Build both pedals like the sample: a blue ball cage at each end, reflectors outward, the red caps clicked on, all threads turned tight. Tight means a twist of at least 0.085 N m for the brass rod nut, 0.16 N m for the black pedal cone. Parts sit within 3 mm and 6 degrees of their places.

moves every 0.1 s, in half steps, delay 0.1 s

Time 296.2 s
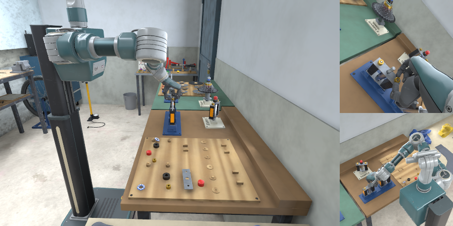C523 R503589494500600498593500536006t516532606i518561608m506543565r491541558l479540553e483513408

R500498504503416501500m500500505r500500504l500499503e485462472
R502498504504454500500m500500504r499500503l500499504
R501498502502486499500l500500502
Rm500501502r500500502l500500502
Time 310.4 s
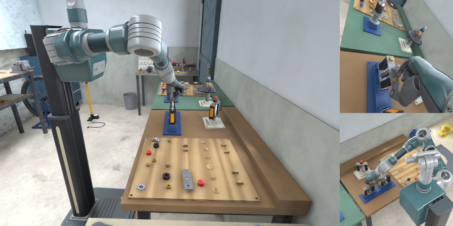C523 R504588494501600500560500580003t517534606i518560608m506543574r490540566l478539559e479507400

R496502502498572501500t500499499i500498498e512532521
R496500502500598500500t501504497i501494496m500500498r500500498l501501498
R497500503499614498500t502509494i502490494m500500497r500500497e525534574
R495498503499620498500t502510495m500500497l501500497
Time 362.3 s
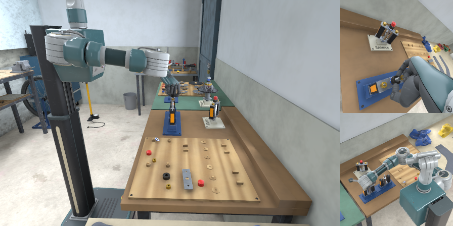C523 R503586502501600499569499428009t515530607i518563608m507545563r490542556l478542551e485531440

hold
hold
hold
R498500501500500500500t504510495r500501500
hold
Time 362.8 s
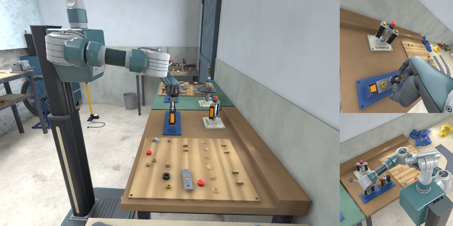C523 R503586502501600500569499428010t516530607i518563608m507545563r490542556l478542551e485531439

hold
hold
R503498505498486501500t502509496i502491496
R505498506496464502500t501504498i501496498
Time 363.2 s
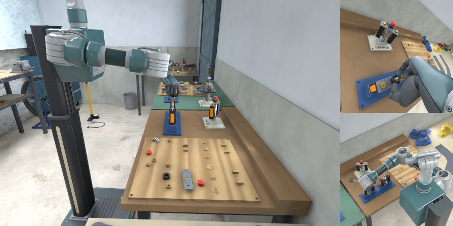C523 R503586502501600500569499428010t518530607i518563608m507545563r490543556l478542551e485532439

R505498506498430501500t500499500i500499500
R504500505500400500500i500501500e506458427
R503498501500384500500t500498500i500502500
R499498498500380500500t500497501i500503500e493460395
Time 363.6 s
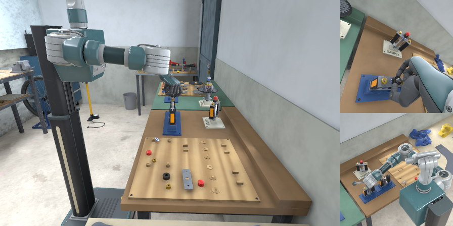C523 R504586503500600499594499465011t518529607i518564608m507545563r490543556l478542551e486526430

R499498498500380500500t499497501i499503500
R500498500499382498500t499497500e483472406
R499498503500392500500t500499499m500499502r500499502l500499501
R497500503500404500500t500501499m500499506r500499504l500499503
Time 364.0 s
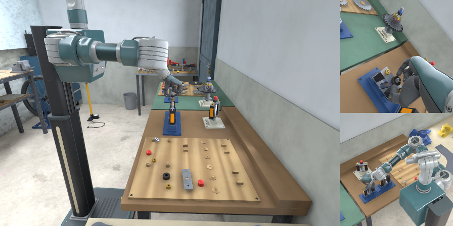C523 R504586502501600498588500547016t517525607i517567608m507545563r490543556l478542551e484519410

R499500503502414499500r500499503l500499503
R501500502502424499500m500500506r500499506l501499505e495450494
R502496504503434501500i500500499m500500506
R502496504500438500500r500499505l500500503
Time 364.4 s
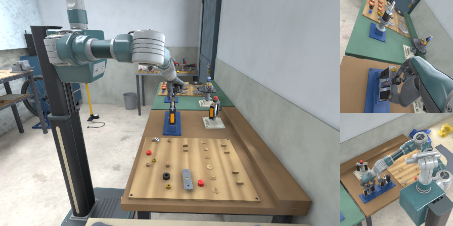C523 R504587502501600498544501590015t518526606i517567608m507544569r490541561l478540555e481513404

R499500503500436500500r500500502l500500502e502560495
R499500503500430500500r500500502l500500502e500602496
R496500502501424502500e499622516
R496502502500414500500e502602543
